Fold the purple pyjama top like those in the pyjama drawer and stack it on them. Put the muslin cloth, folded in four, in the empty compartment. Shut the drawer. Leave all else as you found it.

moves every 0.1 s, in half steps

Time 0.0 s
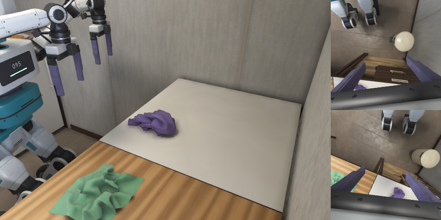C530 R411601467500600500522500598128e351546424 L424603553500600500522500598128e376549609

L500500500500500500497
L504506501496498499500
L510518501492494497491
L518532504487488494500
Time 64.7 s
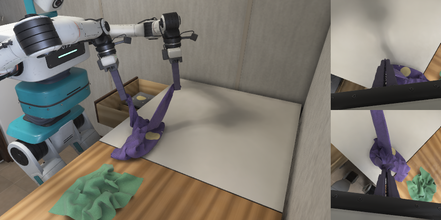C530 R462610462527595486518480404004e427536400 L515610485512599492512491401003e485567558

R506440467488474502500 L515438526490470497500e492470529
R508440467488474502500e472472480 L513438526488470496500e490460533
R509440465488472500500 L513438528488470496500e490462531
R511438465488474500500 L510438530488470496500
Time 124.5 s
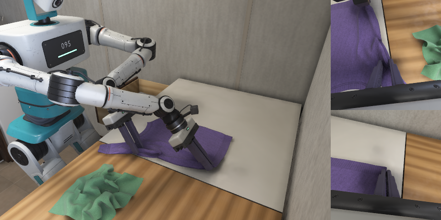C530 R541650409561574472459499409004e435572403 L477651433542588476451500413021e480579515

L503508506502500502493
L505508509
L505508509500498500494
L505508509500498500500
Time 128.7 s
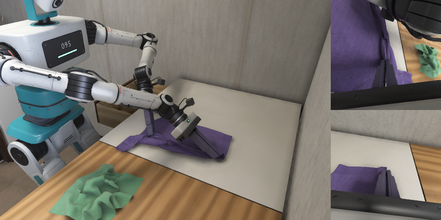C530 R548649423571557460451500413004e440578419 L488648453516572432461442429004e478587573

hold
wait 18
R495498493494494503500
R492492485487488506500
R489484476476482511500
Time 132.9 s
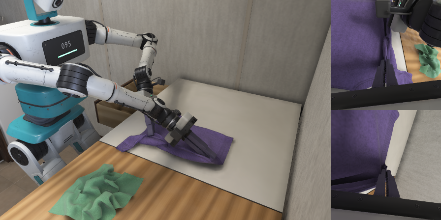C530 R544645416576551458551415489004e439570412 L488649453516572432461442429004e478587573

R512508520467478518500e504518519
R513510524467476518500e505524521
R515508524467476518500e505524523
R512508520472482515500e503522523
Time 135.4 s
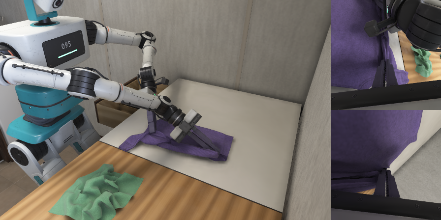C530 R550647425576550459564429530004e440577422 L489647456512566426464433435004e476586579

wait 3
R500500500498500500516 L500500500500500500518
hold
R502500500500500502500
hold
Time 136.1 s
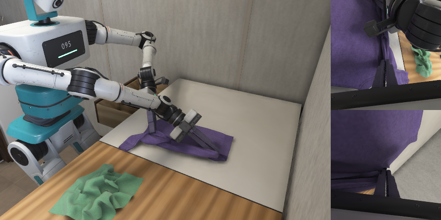C530 R550647425576550458564429530006e440577423 L489647456512566426464433435004e475587579

hold
hold
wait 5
L502500500
hold
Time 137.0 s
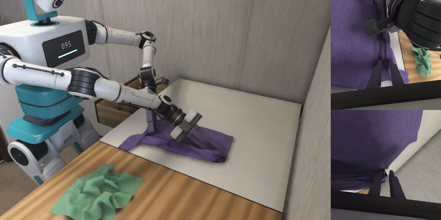C530 R550647425575551458564429530020e440577423 L489647456512566426464433435022e475586579

hold
R500500502 L502498502
R508500515 L507496511
R516498530500502498504 L513494524500500500504e496478518
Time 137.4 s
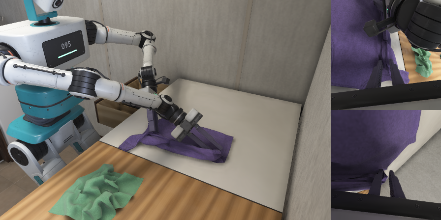C530 R551647427575550458564429530020e440578424 L490647458512566426464433435022e475586580

R513490538506504497500 L517486537502500500500
R506478533515508496509 L520476545506502499508
R495454526525516493500 L514466548508502499500
R481440522533522492511 L508458545510504499500
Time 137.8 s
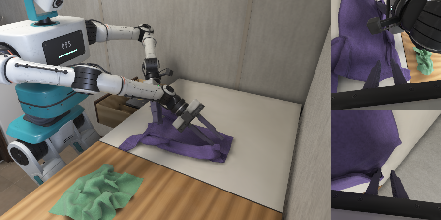C530 R551640434574553458563424514031e441576429 L494641467512569428463436433030e473579587

R474442515537526493500 L507460537512504498500
R475456509537530493500 L508468529512504498503
R475466505537534493500 L509472525512502500500
R474468501535536492503 L509474525512502500500
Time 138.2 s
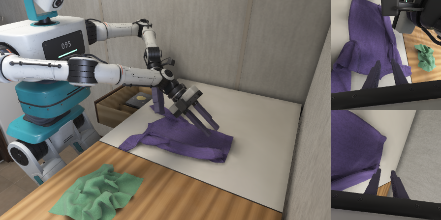C530 R545630436567561458557421477034e441568424 L496634474511575435461443428033e471573590

R470468496535536492500e495486475 L509474523512502498500
R469470492537534493500e494486465 L509474523512502498500
R467474488537534493500 L509476521512502500500
R466474485535536492503 L510478519512502500504
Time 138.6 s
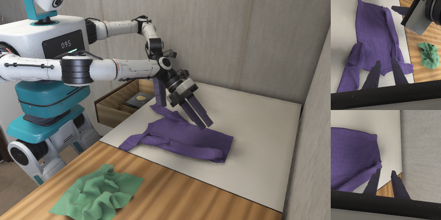C530 R538624434560569460542430443037e440564417 L498628479511580442459450424033e471569591

R464478481535536492500 L508482517512504498500
R465480477535536492500 L506482517512504498505
R463484473537536493500 L504484515512502500500
R461486471537534493500 L504486513512502500500
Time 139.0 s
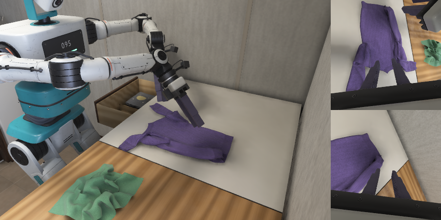C530 R530620429554576464519448417037e437561407 L499624483511585449457458420038e472566590

R458490464535534492500 L505490511512502498500
R458492462535534492503 L503492508512502498500
R468496470529528494500 L501496506510502499500
R477500477521520497500 L502498502506502499503
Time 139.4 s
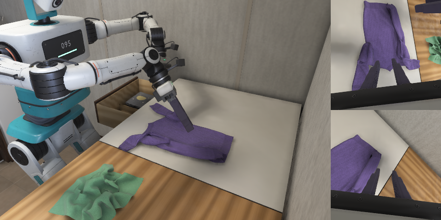C530 R522618422551581471497469405040e431562394 L500623484511589456455465418038e474564587

R487502488510510499500
L500502500502500500500
hold
L500500500
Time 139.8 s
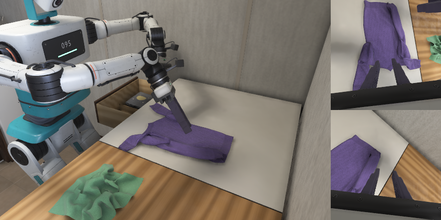C530 R521618421551582472494471404040e430562391 L500623484511590457454466418038e474564586

hold
hold
hold
hold
hold
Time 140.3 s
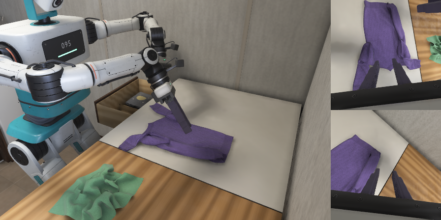C530 R521618421550582472494471404040e430562391 L500623484511590457455466418041e474564586

R481500492504504502500 L504504502502500500500
R462498483505508507500 L507508505504500499504
R441496472509510509500 L509512505506500497500
R423496468513514512500 L513516508508500497500
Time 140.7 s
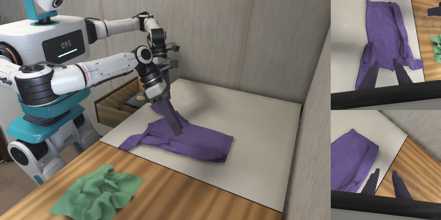C530 R512618416545585474489476404040e426562386 L501625485512591460454469417045e475564585

R416496463512516514500 L515518510510500497500
R416498463512516514503 L515518510511500495505
R418496465512514514500 L515516510511500495500
R416496465512514516500 L515516508510500497503e508492485
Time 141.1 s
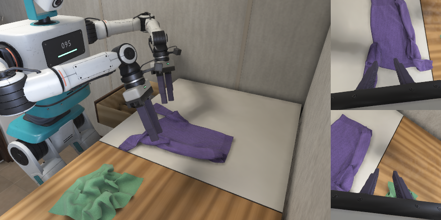C530 R493617409534591478481483403043e416561375 L505629487515593467453477415053e476564583

R416496465514516516500e449494459 L517516508508500497500
R416496465514516516500e443492458 L517516508508500497503
R416494465512516516500 L515516508510502497500
R416494465512516516500 L515516510511502495503
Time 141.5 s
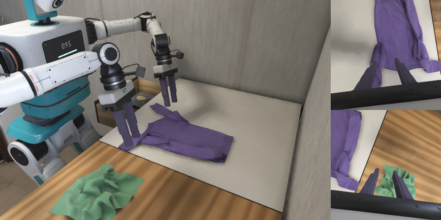C530 R475616401521596484471490405043e404560366 L508632489516595474452485414059e478563580

R416496465512516514500 L515518510511500495500
R416496465512514514500 L515516510510500497503
R416494465512514516500 L517516508510500497500
R417494467512514516500 L515516508508500497503
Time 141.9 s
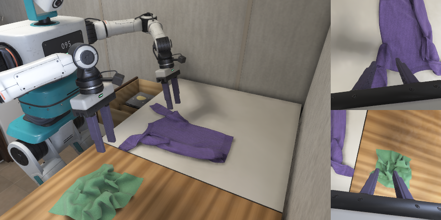C530 R457614393510599491461496408043e390561359 L512636491519596481452492413065e479563576

R417494467512516514500 L515516510509500495500
R419494467512516514500 L515516510511500495500
R435496473511512511500 L513512508508500497500
R454498480507508509500 L509508505504500499500
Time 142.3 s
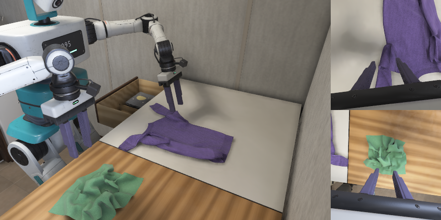C530 R441613387502600499452500412043e375562356 L515639493521597487452499412065e481563574

R475498491503504506500
R492498497 L502502500
hold
hold
